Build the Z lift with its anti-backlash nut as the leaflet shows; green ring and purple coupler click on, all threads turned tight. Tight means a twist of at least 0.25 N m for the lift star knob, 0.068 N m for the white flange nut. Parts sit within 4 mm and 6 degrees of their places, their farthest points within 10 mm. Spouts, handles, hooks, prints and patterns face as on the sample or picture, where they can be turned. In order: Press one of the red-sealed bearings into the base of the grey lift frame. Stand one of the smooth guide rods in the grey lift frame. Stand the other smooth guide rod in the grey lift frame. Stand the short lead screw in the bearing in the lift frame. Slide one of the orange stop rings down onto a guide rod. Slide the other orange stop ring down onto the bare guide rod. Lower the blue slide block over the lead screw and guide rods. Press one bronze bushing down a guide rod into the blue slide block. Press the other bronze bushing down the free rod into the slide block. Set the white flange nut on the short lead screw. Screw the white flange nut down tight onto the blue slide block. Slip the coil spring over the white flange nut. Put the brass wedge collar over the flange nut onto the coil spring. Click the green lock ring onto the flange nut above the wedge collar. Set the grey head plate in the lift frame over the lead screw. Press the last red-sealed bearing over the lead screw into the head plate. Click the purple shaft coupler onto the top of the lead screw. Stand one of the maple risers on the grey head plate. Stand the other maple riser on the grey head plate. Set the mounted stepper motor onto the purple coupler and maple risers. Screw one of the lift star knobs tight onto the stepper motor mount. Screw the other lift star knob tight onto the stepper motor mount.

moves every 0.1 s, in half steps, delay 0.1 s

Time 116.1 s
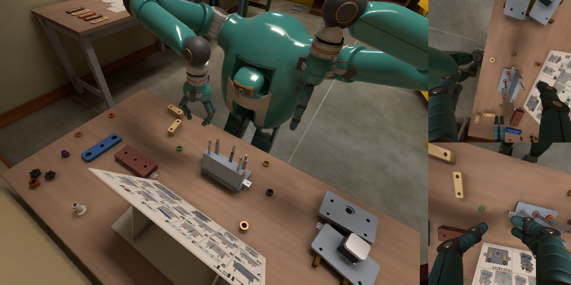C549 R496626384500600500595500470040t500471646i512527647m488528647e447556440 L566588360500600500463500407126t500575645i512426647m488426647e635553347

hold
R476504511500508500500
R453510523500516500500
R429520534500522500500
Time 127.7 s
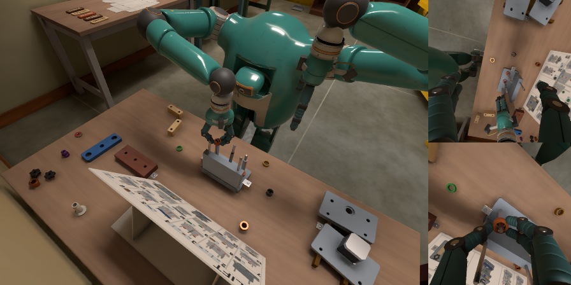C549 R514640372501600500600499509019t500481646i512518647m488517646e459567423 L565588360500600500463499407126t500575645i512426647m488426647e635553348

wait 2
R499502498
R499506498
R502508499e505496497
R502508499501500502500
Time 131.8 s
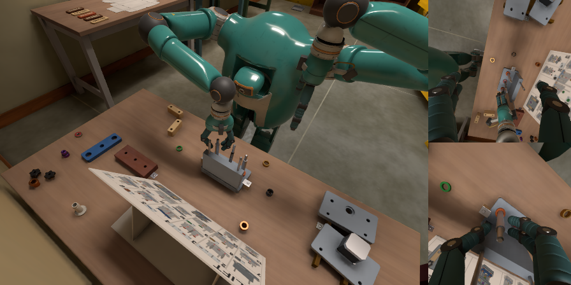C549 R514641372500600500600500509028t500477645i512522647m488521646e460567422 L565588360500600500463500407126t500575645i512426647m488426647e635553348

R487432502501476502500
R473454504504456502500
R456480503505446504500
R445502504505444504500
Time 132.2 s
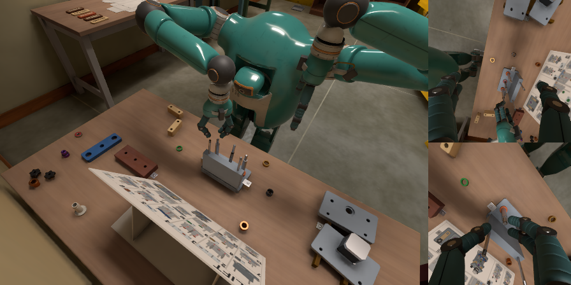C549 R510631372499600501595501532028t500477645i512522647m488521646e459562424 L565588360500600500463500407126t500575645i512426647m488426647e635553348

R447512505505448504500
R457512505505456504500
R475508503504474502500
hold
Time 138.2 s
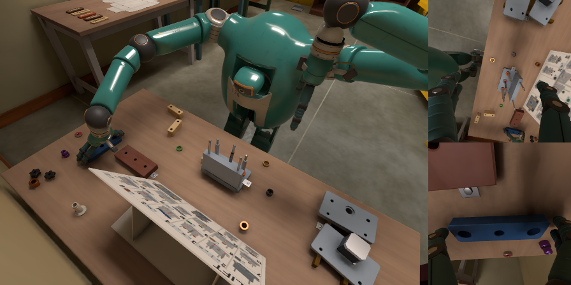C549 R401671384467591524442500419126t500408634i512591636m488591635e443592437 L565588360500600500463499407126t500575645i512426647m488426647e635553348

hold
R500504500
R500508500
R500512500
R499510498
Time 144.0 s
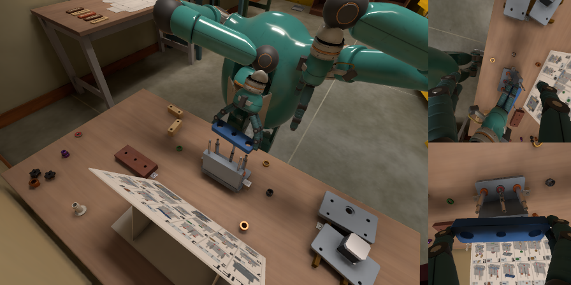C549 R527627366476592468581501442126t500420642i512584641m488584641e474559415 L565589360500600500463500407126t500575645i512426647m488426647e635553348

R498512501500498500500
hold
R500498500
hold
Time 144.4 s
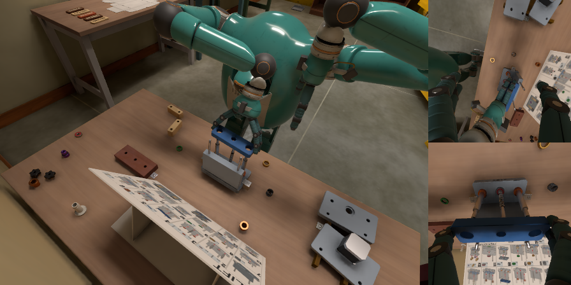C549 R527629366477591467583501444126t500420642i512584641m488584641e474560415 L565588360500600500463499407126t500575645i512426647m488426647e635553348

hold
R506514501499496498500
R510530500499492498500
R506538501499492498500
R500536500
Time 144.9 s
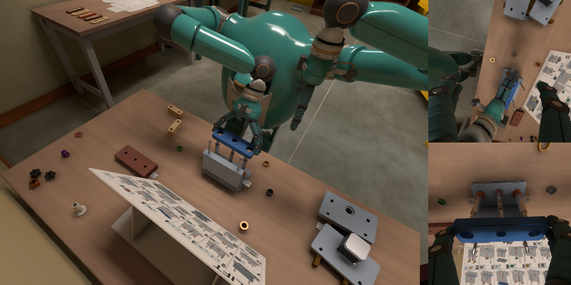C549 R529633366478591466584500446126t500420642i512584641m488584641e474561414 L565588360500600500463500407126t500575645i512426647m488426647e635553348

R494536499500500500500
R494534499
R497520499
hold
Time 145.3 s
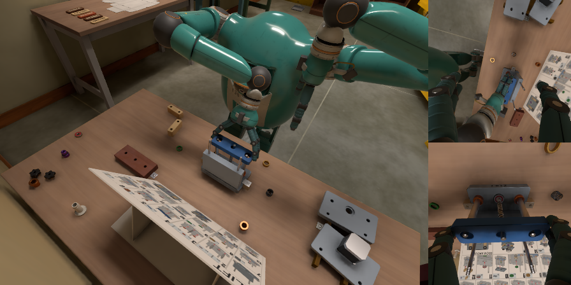C549 R528641366479591465585499447126t500420642i512583641m488584641e473566413 L565588360500600500463500407126t500575645i512426647m488426647e635553348

hold
hold
R500502500
R500506500
R500508500
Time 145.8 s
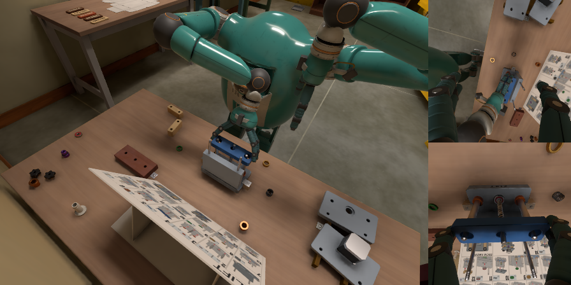C549 R528642366479591465585499447126t500420642i512583641m488584641e473567413 L565588360500600500463499407126t500575645i512426647m488426647e635553348

R500508500
R500510500t500532509m500468510
R500510500
R500510500
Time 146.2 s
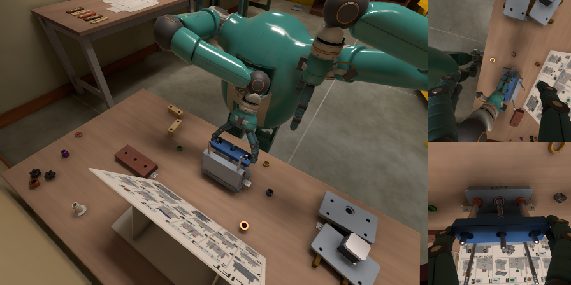C549 R528644366479591465585499447126t500419642i512583641m488584641e474568413 L565588360500600500463500407126t500575645i512426647m488426647e635553348

R500508500
R500506500
hold
hold
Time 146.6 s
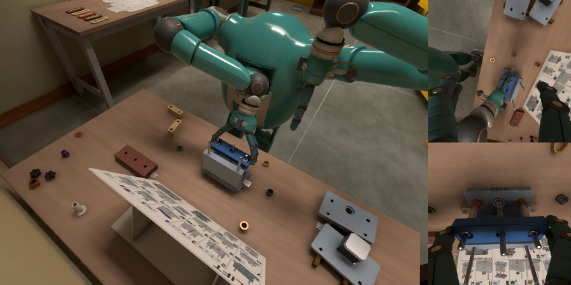C549 R528645366479591465585499447126t500419641i512583641m488583641e474569413 L565588360500600500463500407126t500575645i512426647m488426647e635553348

hold
R498518501
R497538499
R497548499
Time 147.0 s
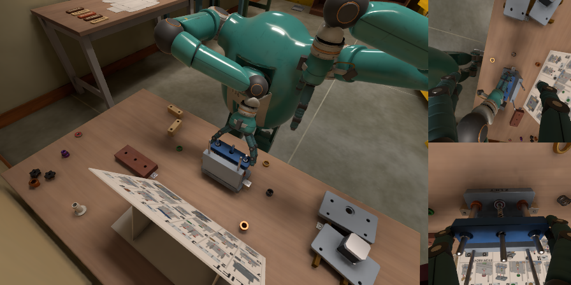C549 R528650366479591465585499447126t500419641i512583641m488583641e474571412 L565588360500600500463500407126t500575645i512426647m488426647e635553348

R497546499
R500542500
R500536500
R500522500
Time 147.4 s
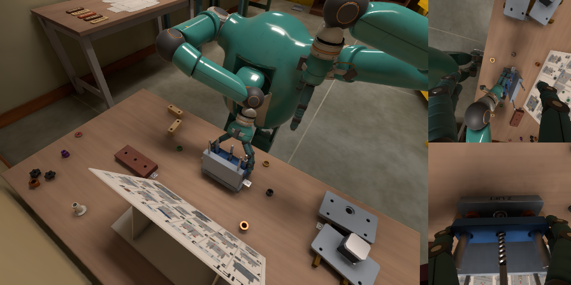C549 R528658366479591465585499447126t500419641i512583641m488583641e474576411 L565588360500600500463500407126t500575645i512426647m488426647e635553348

hold
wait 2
R500502500
R501504502i500474508
R501508502
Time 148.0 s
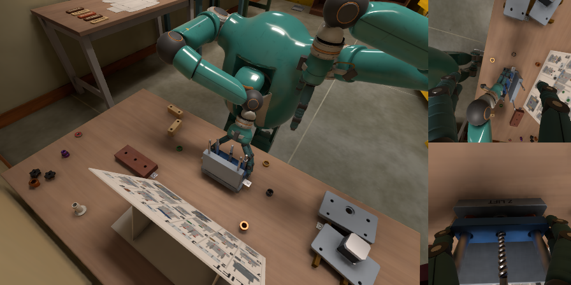C549 R528660366479591465585499447126t500419641i512583641m488583641e475578411 L565588360500600500463499407126t500575645i512426647m488426647e635553348

R501508502
R503508501
R504508502
R500500500
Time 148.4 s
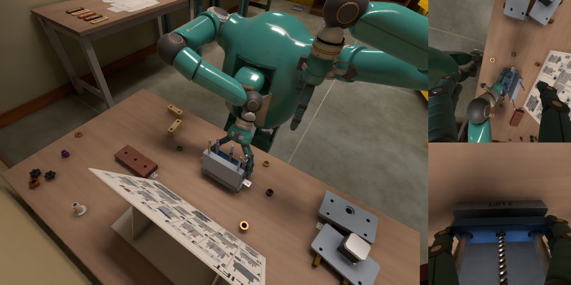C549 R528661366479591465585499447126t500419641i512582641m488583641e475579411 L565588360500600500463499407126t500575645i512426647m488426647e635553348

hold
hold
hold
hold
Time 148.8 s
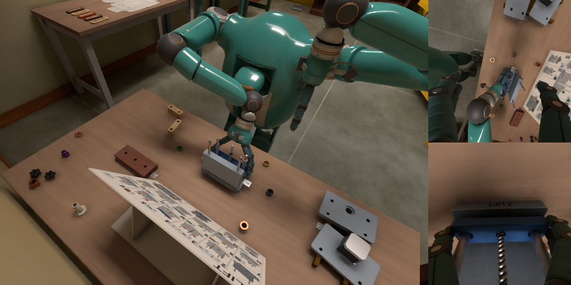C549 R528661366479591465585499447126t500419641i512582641m488583641e475579411 L565588360500600500463500407126t500575645i512426647m488426647e635553348

hold
Rt500527508i500480507m500475508
Rt500510504i500493503m500491504
Rt500499500i500501500m500501500
Rt500498499i500502499m500502499
Rt500497498i500503498m500503498
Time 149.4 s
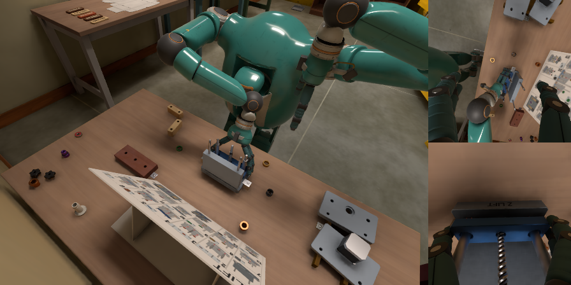C549 R528661366479591465585499447126t500416640i512585640m488585640e475579411 L565588360500600500463500407126t500575645i512426647m488426647e635553348

Rt500497497i500504497m500503497
Rt500492494i500507495m500506495
Rt500494496i500504497m500503498
Ri500501499
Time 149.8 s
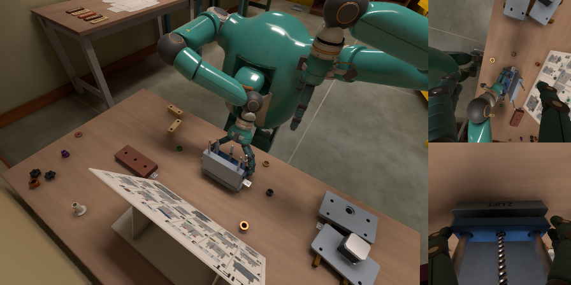C549 R528661366479591465585499447126t500411636i512590637m488589637e475579411 L565588360500600500463500407126t500575645i512426647m488426647e635553348

Rt500499500
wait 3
R500476500500502500500t500501501i500499501m500499500 L493518486500492500500t500497500i500503500m500503500
R500454500499510496500 L483538468500484500500t500488500i500512500m500512500
R498446501496530488500 L474556455500476500500t500488500i500512500m500512500
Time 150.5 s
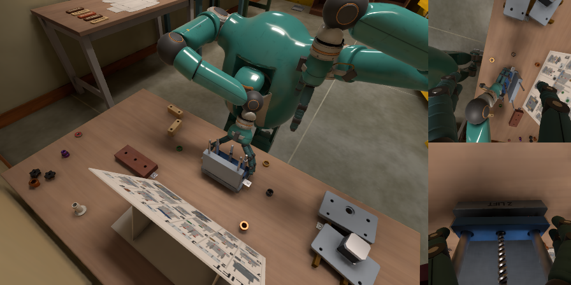C549 R528659366479591465585499447126t500409636i512590636m488589637e475577411 L565590359500600499465499406126t500574646i512427647m488427647e635553347

R500448500494548480500 L469568444500470500500t500490500i500511500m500511500
R500446500491558477500 L467574438500468500500t500493500i500511500m500511500
R500444500490562475500 L467574438500468500500t500494500i500511500m500511500
R500446500493560476500 L465574439498468501500t500494500i500511500m500511500
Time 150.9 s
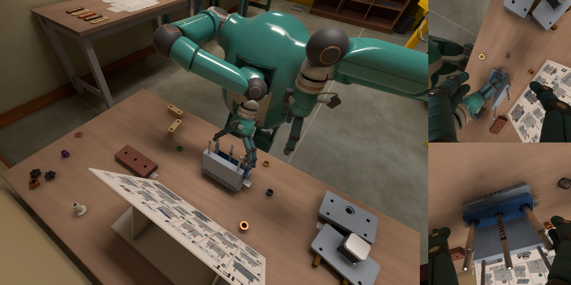C549 R528646366481593468557484420126t500410636i512589637m488589637e472572413 L557606346500600500488500401098t500560646i512444647m488444647e629561343

R500446500494560477500 L465574439498468501500t500494500i500511500m500511500
R500446500492560478500 L467574438498468501500t500493500i500511500m500511500
R492444496491564480500m500501500 L467574438498468501500t500492500i500511500m500511500e467528487
R475440493492570481500 L462574438500468500500t500491500i500512500m500512500e462528487
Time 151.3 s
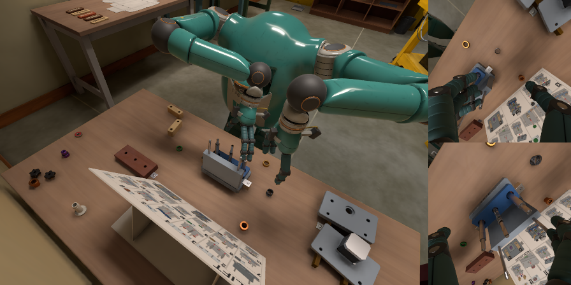C549 R531636367485595472522475406126t500410636i512589637m488586638e471570414 L551620334500600500510500401080t500553646i512455647m488455647e624567340

R458434495489580481500m500504498 L458576439500468500500t500491500i500512500m500512500
R477450513490572475500 L458578442499468498500t500491500i500505500m500505500
R487452516492568478500 L467574438498466501500t500491500i500506500m500506500
R486454519495564482500m500499500 L473572441498468501500t500489500
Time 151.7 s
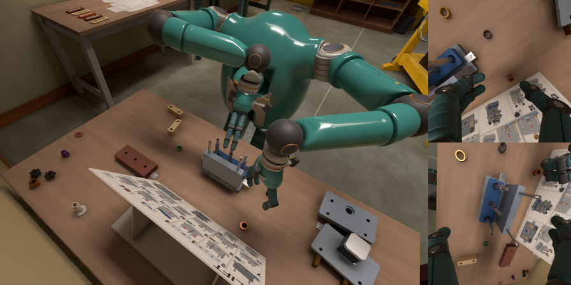C549 R525622368486596475463471411126t500410636i512589637m488589637e467564418 L541639318501600501538500407056t500541646i512468647m488468647e612577336

R480458524495564482500 L474574448498470501500t500498499i500504499m500504499
R472464529495564482500 L478566464498476501500t500487497i500512497m500512497
R468470532496564483500m500501500 L488550482498482501500t500497500i500501500m500501500
R469472533497562485500 L495526493498490501500t500487498i500507499m500507499
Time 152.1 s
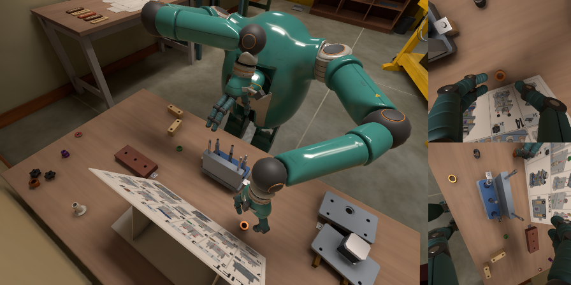C549 R520613373488597478423477441126t500410636i512589637m488588637e461560423 L537654308500600501556500417037t500531645i512476645m488476645e604585336

R468476534497562485500 Lt500500501i500495501m500495501
R465480537497564485500 L500500500
R463482538499564484500 Lt500504501
R465482537499564484500
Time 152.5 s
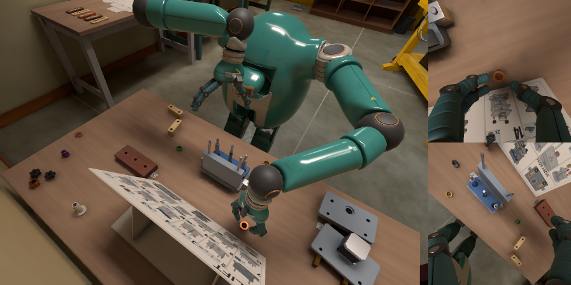C549 R514609380489597481404485478126t500410636i512589637m488590637e456558429 L537656308500600500558500419036t500527645i512474646m488474646e604585336

R465482537498564487500
R465484537499564488500
R465482537499564488500
R465482537499564488500
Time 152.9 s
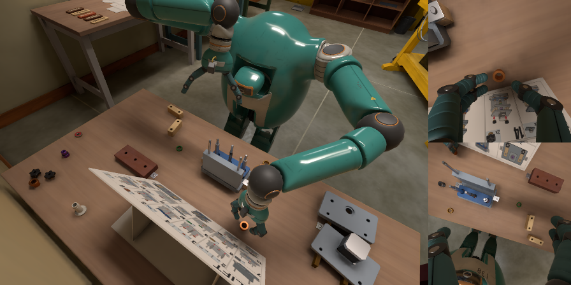C549 R506605389491598484404496527126t500410636i512589637m488590637e449556438 L537656308500600500558500419040t500529645i512472646m488472646e604585336

R465482537499564488500
R466484538500564490500
R466484538500564490500
R465482537500564490500
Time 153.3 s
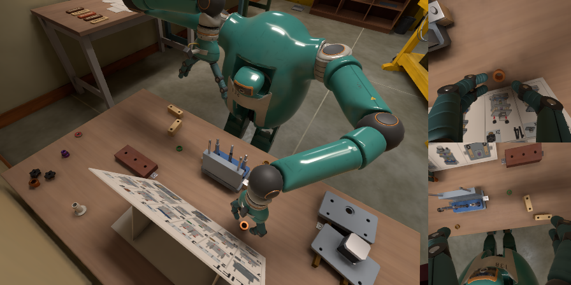C549 R498601397493599487428504569126t500410636i512589637m488590637e443554449 L536656308500600500558500419040t500529645i512472646m488472646e604585336

R465482537502564492500
R466484535502564492500
R465484537502564492500e489484558
R465482537503564493500
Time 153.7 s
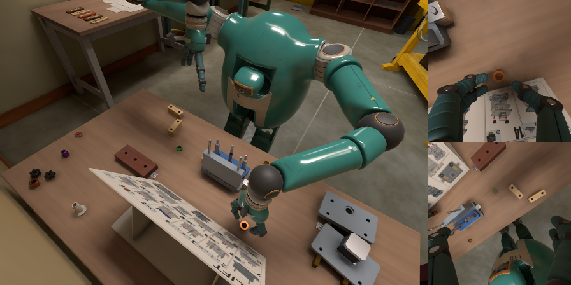C549 R489597406495600491476507597126t500410636i512589637m488589637e439550465 L536656308500600500558500419040t500529645i512472646m488472646e604586335

R466482535503564493500
R466482535503564493500
R465484537504564495500
R465484537504564495500
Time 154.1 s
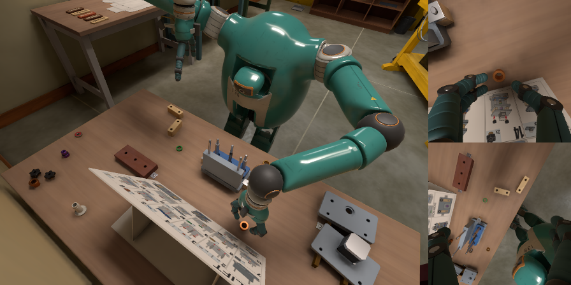C549 R482593414497600495525505597126t500410636i512589637m488589637e437549476 L536656308500600500558500419040t500529645i512472646m488472646e604586335

R465482537504564495500
R466482535505562497500
R471486532505554497500
R484492519502532499500
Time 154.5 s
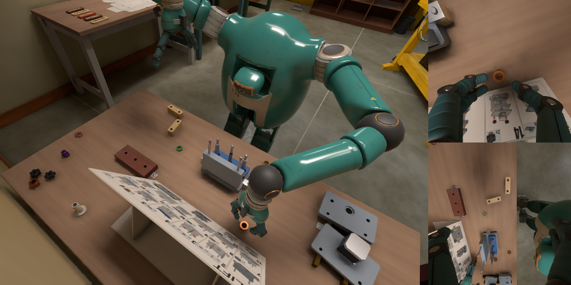C549 R474589423499600499567501574126t500410636i512589637m488589637e437549487 L536656308500600500558500419040t500529645i512472646m488472646e604586335

hold
hold
hold
hold
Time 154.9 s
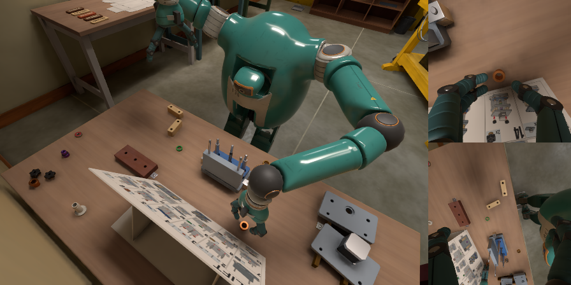C549 R473588424499600499574501568126t500410636i512589637m488589637e437549488 L537656308500600500558500419040t500529645i512472646m488472646e604586335

L500522500
L500542500
L500546500
L499534498
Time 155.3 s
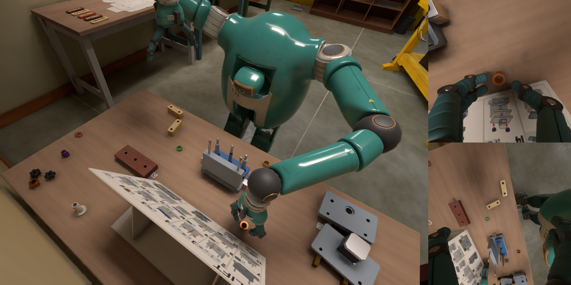C549 R473588424499600499573501568126t500410636i512589637m488589637e437549488 L537661308500600500558500419040t500529645i512472646m488472646e604588335

L502520499
hold
hold
Lt500496500i500504500m500504500
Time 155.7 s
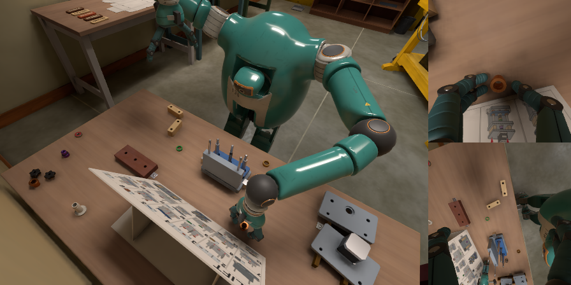C549 R473588424499600499573501568126t500410636i512589637m488589637e437549487 L537666308500600500558500419040t500529645i512472646m488472646e603590336

Lt500495500
L499500498t500495500i500505500m500505500
Lt500495500i500505500m500505500
Lt500495500i500504500m500504500
Lt500495500i500504500m500504500
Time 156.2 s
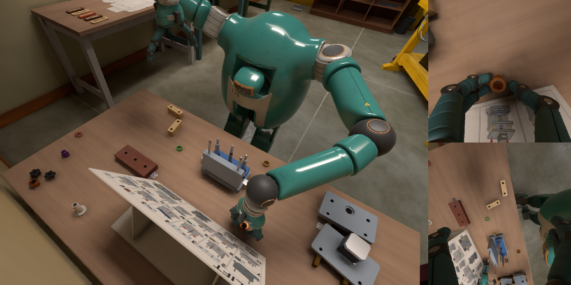C549 R473588424499600499573501568126t500410636i512589637m488589637e437549487 L536666307500600500558500419028t500523645i512478646m488478646e603590336

Lt500495500i500504500m500504500
Lt500495500i500504500m500504500
Lt500501500i500499500m500504500
Lm500505500
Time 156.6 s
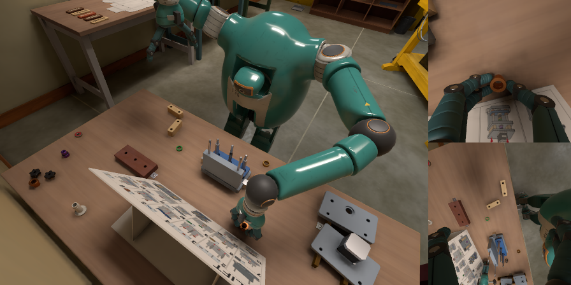C549 R473588424499600499573501568126t500410636i512589637m488589637e437549487 L536666307500600500558500419021t500519646i512480647m488482646e603590336

Lt500496499i500503499m500501500
Lt500491498i500506499m500502499
Lt500492498i500505499m500500499
Lm500503499
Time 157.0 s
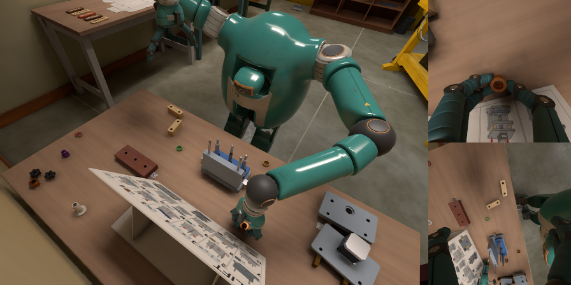C549 R473588424499600499573501568126t500410636i512589637m488589637e437549487 L536666307500600500558500419019t500518646i512480647m488482647e603590336

Li500506498
hold
Lm500504499
hold
Lt500494498
L500498500
L500486500
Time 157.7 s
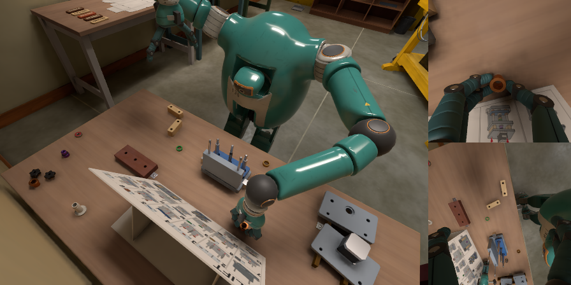C549 R473588424499600499573501568126t500410636i512589637m488589637e437549487 L536666307500600500558500419019t500518646i512480647m488483647e603590336

L500468500500502500500m500504498
L500446500500504500500
L501428504500508500500t500493497i500506498
L498412508500510500500
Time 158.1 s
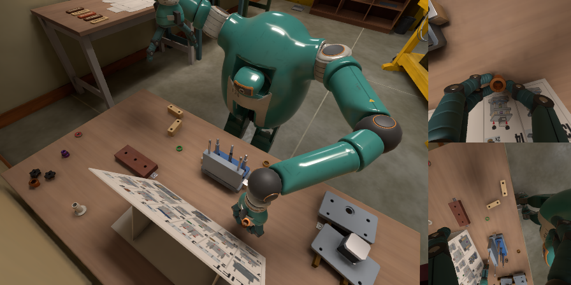C549 R473588424499600499573501568126t500410636i512589637m488589637e437549487 L537655308500600500555500417019t500518646i512480647m488483646e605585335

L500402514502512499500m500504499e507446503
L501400523502512499500
L502402535499512498500t500493498i500507498m500505499
L501412550500512500500
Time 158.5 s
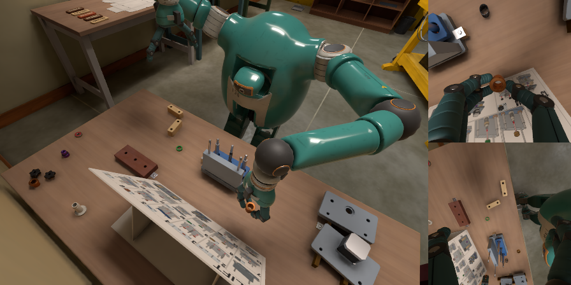C549 R473588424499600499573501568126t500410636i512589637m488589637e437549487 L537636312500600500549500413019t500517645i512480647m488483646e606576336

L501422565500512500500
L503442578502512499500
L502458591502512499500
L503474600502512499500
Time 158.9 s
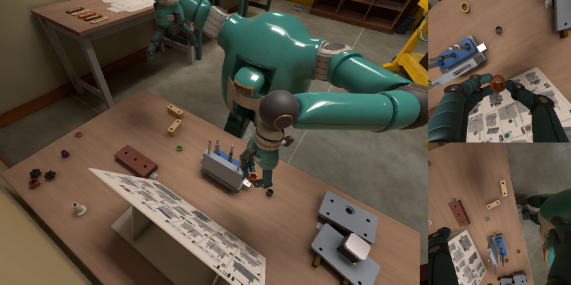C549 R473588424499600499573501568126t500410636i512589637m488589637e437549487 L537620327500600500540500408019t500518646i512480647m488483646e610568337

L503486603503514501500
L503506600503514501500
L503524588500512500500
L503538557500508500500
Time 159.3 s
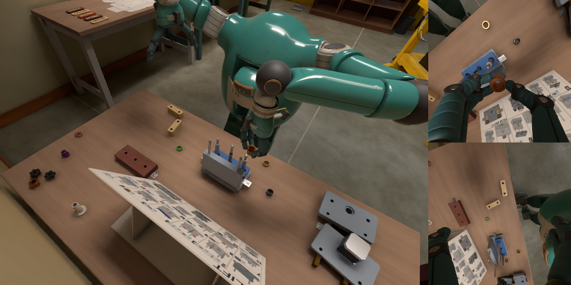C549 R473588424499600499573501568126t500410636i512589637m488589637e437549487 L538620351500600499530499405019t500518646i512480647m488483646e611565338

L500542529503506501500e496512498
L501528512
L501510502500502500500
hold
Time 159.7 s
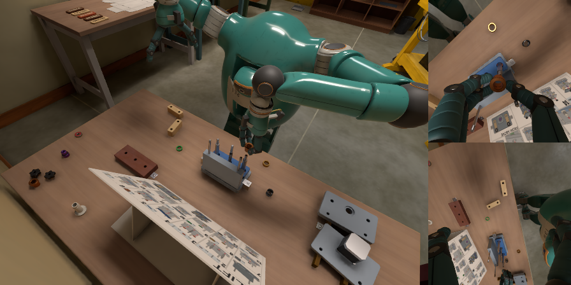C549 R473588424499600499573501568126t500410636i512589637m488589637e437549488 L538626355500600500527500404019t500518646i512480647m488483646e610567338

hold
hold
L498520497
L497540492
L498548494
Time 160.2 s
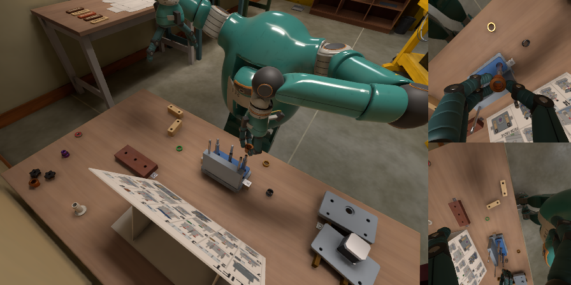C549 R473588424499600499573501568126t500410636i512589637m488589637e437549488 L538629355500600500527500404019t500518646i512480647m488483646e610569337

L499542498
L501526502
R498500501
hold
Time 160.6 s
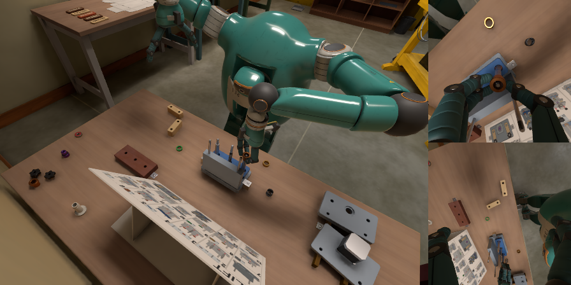C549 R473588424499600499573501568126t500410636i512589637m488589637e437549488 L538637354500600500527500404019t500518646i512480647m488483646e610572337

hold
hold
L500504500
L500508500
L498510501
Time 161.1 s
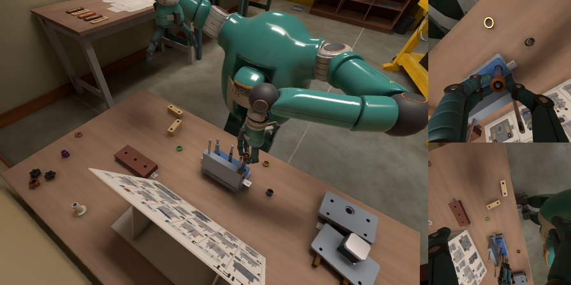C549 R472588424499600499573501568126t500410636i512589637m488589637e437549488 L538637354500600500527500404019t500518646i512480647m488483646e610573337

L498508501
L500508500
L500508500
L500506500
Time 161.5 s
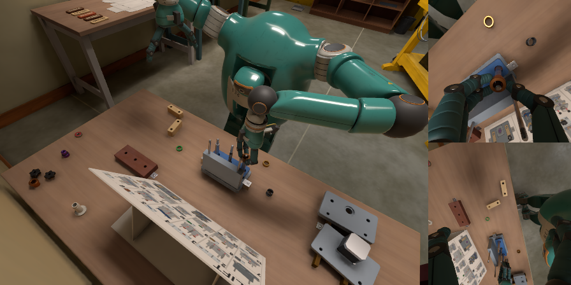C549 R472588424499600499573501568126t500410636i512589637m488589637e437549488 L538639354500600500527500404019t500518646i512480647m488483646e609574336

hold
hold
hold
L504514502
